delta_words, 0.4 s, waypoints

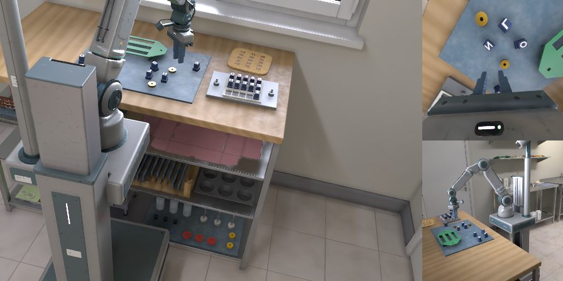R -25 877 1488, 0 100 -1, -57 0 82, 25. Base. Camera 971, 7 65 76, 99 -11 0

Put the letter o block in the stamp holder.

R left 91 down 32 away 35 ccw 14
